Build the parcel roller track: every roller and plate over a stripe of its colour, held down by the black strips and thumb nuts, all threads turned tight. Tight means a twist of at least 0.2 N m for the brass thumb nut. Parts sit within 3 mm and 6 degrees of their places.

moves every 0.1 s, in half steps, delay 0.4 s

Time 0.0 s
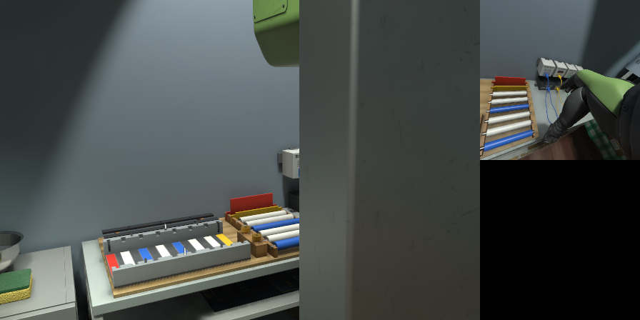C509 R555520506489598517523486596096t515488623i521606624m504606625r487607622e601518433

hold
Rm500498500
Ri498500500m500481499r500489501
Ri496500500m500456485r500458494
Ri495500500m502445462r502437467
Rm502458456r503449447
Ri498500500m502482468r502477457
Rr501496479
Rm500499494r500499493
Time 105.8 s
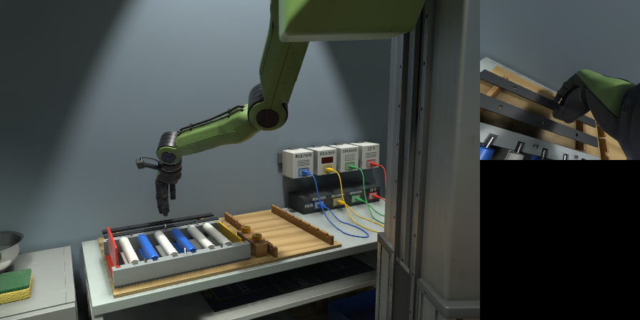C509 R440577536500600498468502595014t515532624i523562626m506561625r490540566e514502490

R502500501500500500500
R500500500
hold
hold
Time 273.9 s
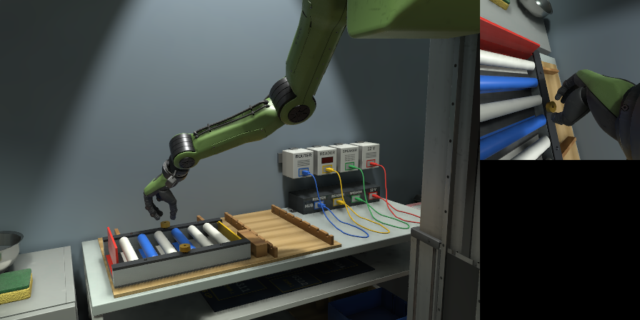C509 R445575516514594532408500539030t515524624i524568625m506569625r489540566e529499490

R500512500497502501500
R500508500
R500504500499500502500
hold
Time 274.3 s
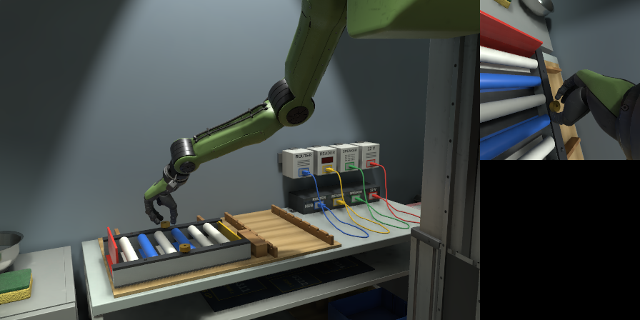C509 R445579516513594530408500539030t515524624i524569625m506569625r490540566e528500488

hold
Rt500505500i500496500m500496500
hold
Rt500505500i500495500m500495500
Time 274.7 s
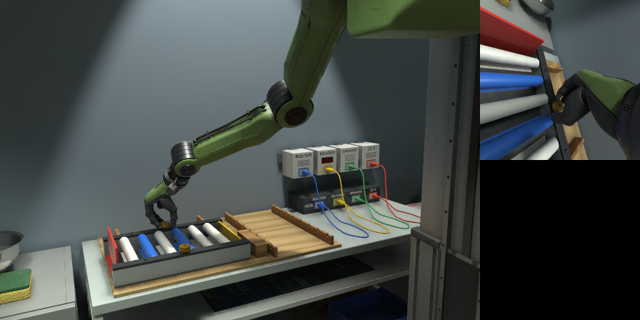C509 R445580516512595529408500540029t515524624i523568625m506569625r490540566e527500487

Rt500505500i500495500m500498500
Ri500495500m500501500
Rt500507498i500496499m500496499
Rt502520493i499490497m500490496r500500497
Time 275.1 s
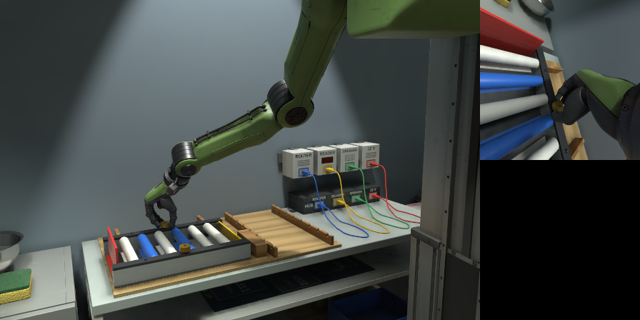C509 R445580516512595529408499540024t515528624i523566625m506566625r490540566e527500487

Rt503531486i498484493m499484493
Rt504533485i498483493m499484492r500500497
Ri497482493m499483492r500500497
Rt502532486
Rr500500497
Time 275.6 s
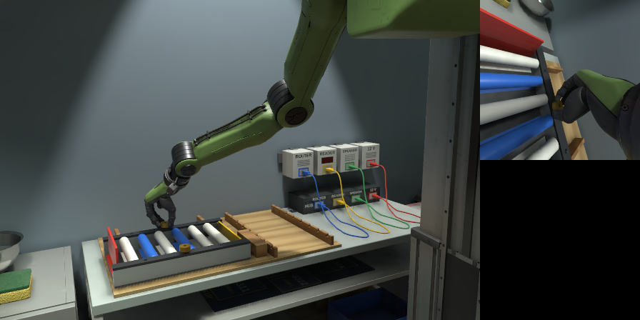C509 R445580516512595529408499540018t516531624i524564626m507564625r490540564e527500487

Rr500500497
R502502501500502500500
R502502501496512501500r500501497
R502502501493520502500
R503500503492524504500
R503500503492524504500i498483494r499501499
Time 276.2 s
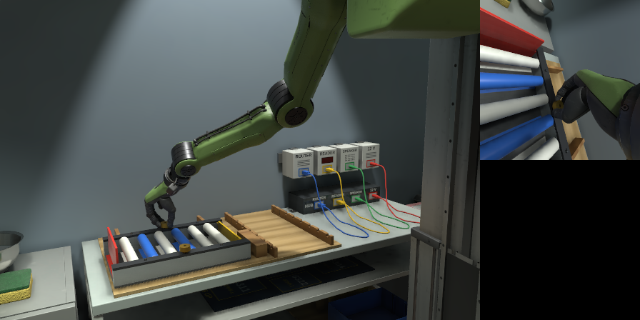C509 R445580516512595529408500540016t516532624i523563625m506564625r490540559e527500487

R503500503492524506500
R505500504492526506500
R505500504492526506500
R505500504494526504500t508532485m499481492r500501500
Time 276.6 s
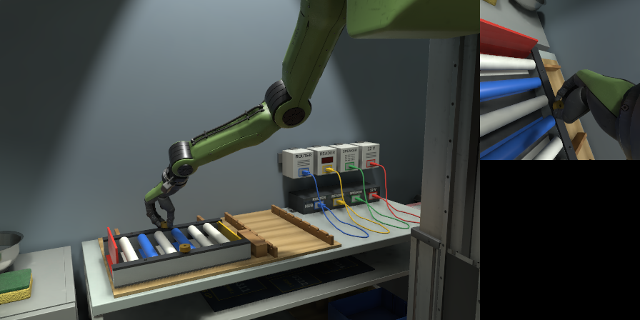C509 R445580516513596523414500551016t514533624i523563625m506564625r490541557e526500486

R507500505494526506500
R507500505494526506500
R508500503494526506500
R508502503493526508500t511532485i497486495
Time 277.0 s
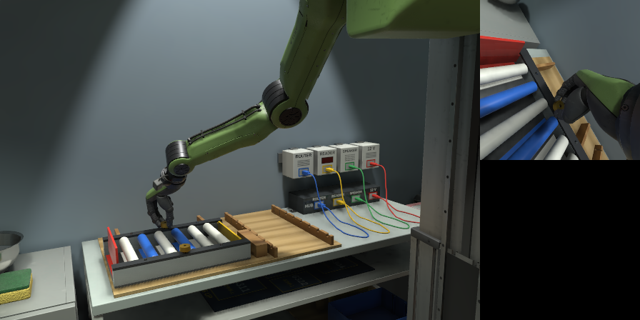C509 R444580516512598515424500565016t511533624i524561625m507565625r489542556e524500486

R509502503493526508500
R509500503493526508500t513533485
R509502503495526509500
R508500503494526511500t513531486i496485494
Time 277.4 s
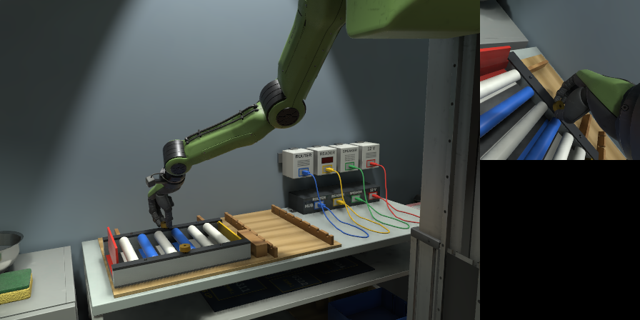C509 R444580516510599508437500578015t510533624i524560625m508565625r489543556e523500485

R509500503493524513500
R509500503493522513500t515531485i496484493
hold
R508500503499506502500
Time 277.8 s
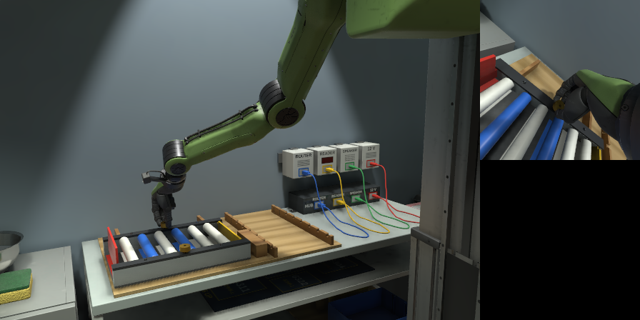C509 R444580516503600502451500587014t510534623i525561625m507565625r489543556e523500485

hold
Rt516531485i494483493m498480491
hold
hold
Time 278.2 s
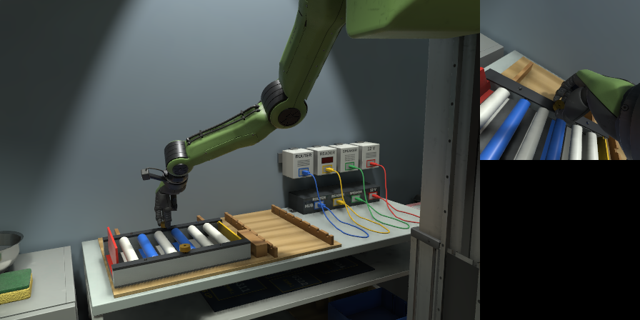C509 R445580516495600498463500593014t511534623i526561625m507565625r489543556e524501485

R502498501500500500500
Rt514531485m501482492
hold
hold
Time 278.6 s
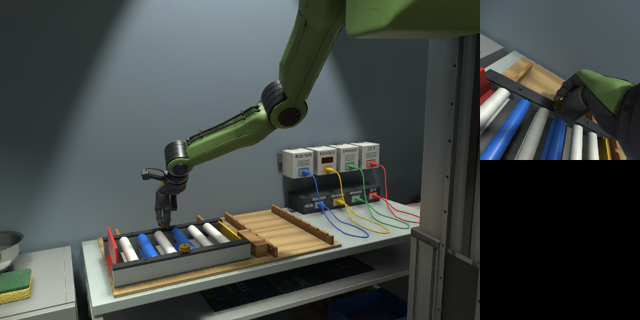C509 R444580516495600498463500593014t513534623i524562625m504565625r489543556e524501485

R501498498500500500500
hold
hold
hold
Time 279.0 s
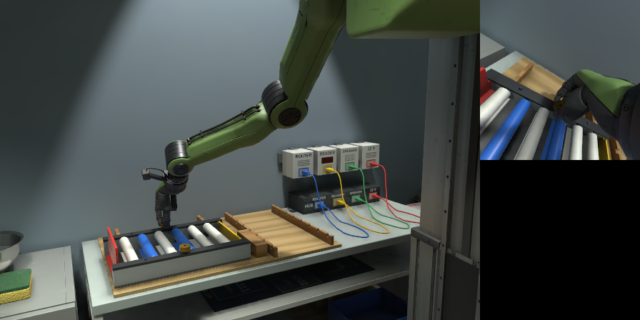C509 R444580516495600498462500593015t514534623i524562625m505565625r489543556e524501485

Rt511528488i497483493m500483493
Rt506513496i499492498m500492498
Rt500499500i500501500m501500500
Rt500498500i499502500m500502500
R500500500t500497500i499503500m500502500
R500500500t501497500i499503500m500503500
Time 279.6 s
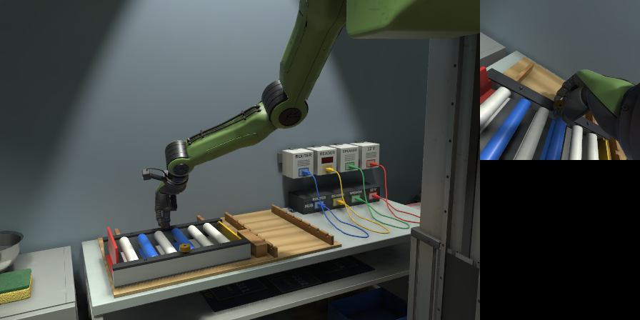C509 R444580516495600498461500592015t515534624i524562625m505565625r489543556e524501485

Rt501493500i499504500m500505500r500499503
Ri500504500m501505500r500499505
Rm501502500r500499505
R502500501502496494500t500499501i500501500m501498500r500499505
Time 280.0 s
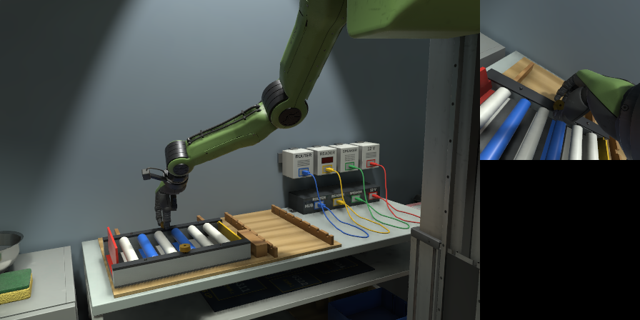C509 R444580516495600498462500592021t514531624i524565626m505568625r489543556e524501485

R503500503505486485500m500496500r500499505
R502500501508478484500i500499500m500497500
R500500500507474486500r500499502
R498500499508470488500
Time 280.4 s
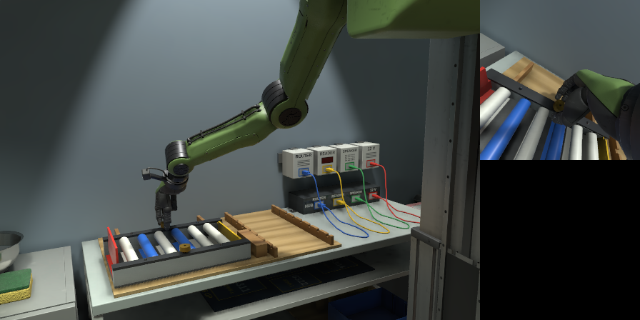C509 R445580516495600498462500592032t515524624i524570626m506572625r490542561e524501485

R499500497508468488500
R499500497508470488500
R499500497508470490500
R499500497509470493500
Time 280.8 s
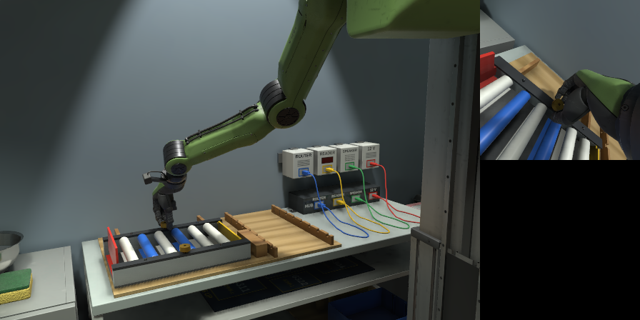C509 R445581516507600504447500585029t515525625i524569626m506569625r490540565e523500485

R499500497509470493500r500500501
R499500497509468493500
R499500496509470493500
R501500496509470493500
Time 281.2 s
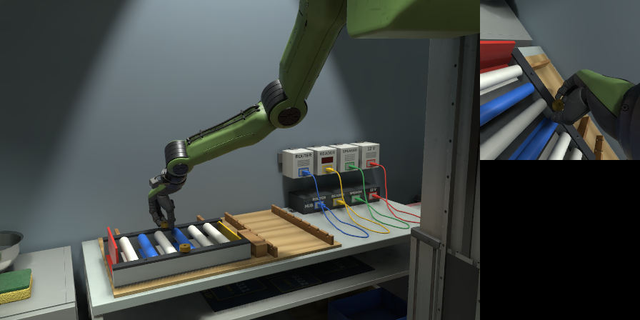C509 R445581516513598513428500570029t515525625i524569626m506569625r490540565e523500485

R501500496510468495500
R501502496508478496500i500499499
R499502496503492499500
Ri500498499
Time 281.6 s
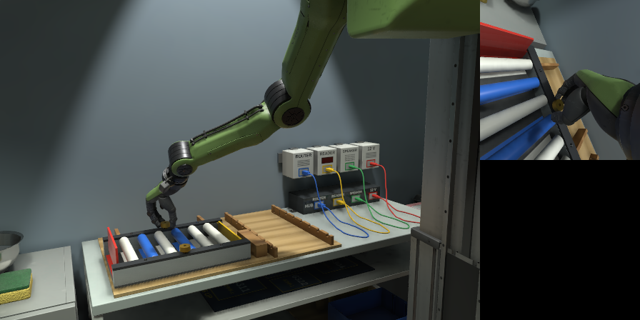C509 R445580516514596523414500551030t515525625i524569626m506569625r490540566e525500486

Ri500497499
Rt500503500i500499500m500498500
R501500496t500506500m500495500
Rt500506500i501500500
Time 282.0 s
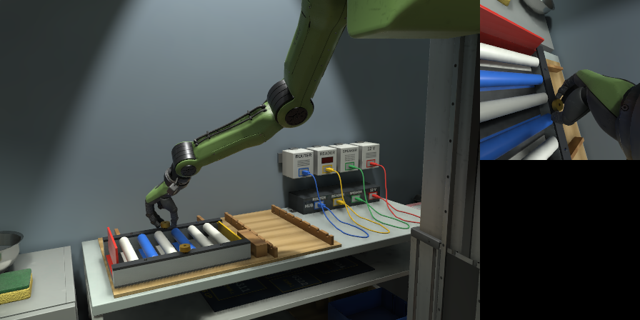C509 R445581517513595529408500540030t515525625i523571625m506569625r490540566e527500487

Rt500506500m500495500
Rt500505500m501500500
Rt500505500i500499500
Rt501509497i499494499m500494498r500500499
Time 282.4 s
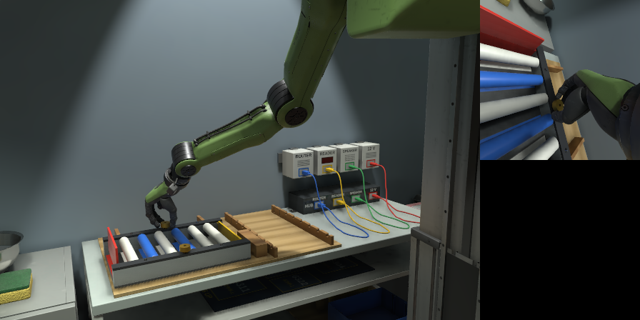C509 R445581516513595529408500540025t515528625i523571626m506566625r490540566e527500487

Rt502522491i499487497m499487495r500500497
Rt504532484i498481494m499481491
Rt504532484i498481494r500500497
Ri498481494r500500497
Rt503531485i499482495
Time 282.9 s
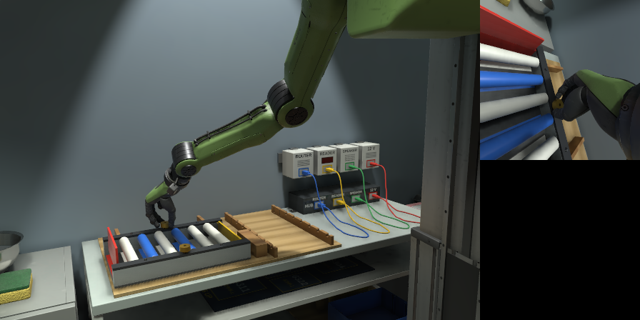C509 R445580516513595529408500540021t515533625i523572626m507565626r490540566e527500487

Rm498482492r500500497
Rr500501497
R496498494497506501500
R496498494494516504500r500501497
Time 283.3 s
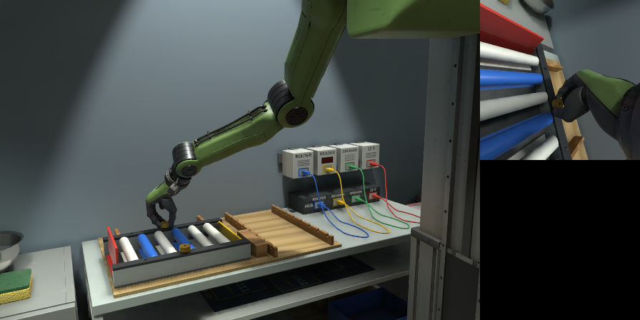C509 R446581517513595529408500540017t516535624i522570625m507564625r490540562e527500487

R498498495492522506500
R497498497492524506500
R497498497492524506500i499484495r500501499
R497498497492526506500
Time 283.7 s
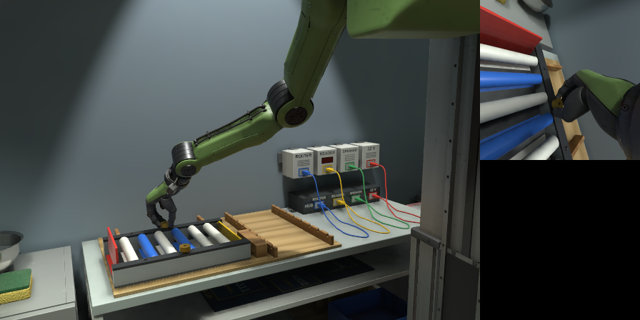C509 R446581517513595527410500543016t516535624i523569625m507563625r490541559e527500487

R497498497492526506500
R499498497494524506500
R499498497493524508500
R497496497493526508500
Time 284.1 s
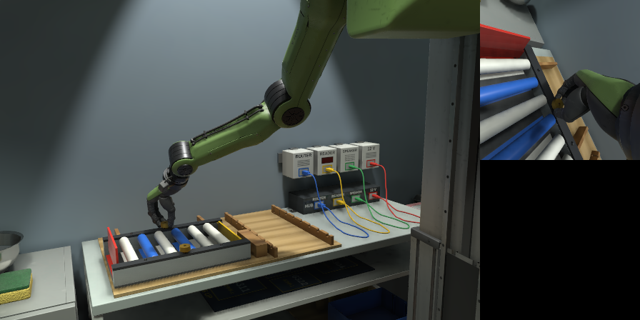C509 R445581517514597519419500559016t513535624i524567625m507564625r489542556e525500486

R497496497493526508500t509530486i497487496r500501499
R498498499493524508500
R498496499495524509500
R498496499495524509500t512530486
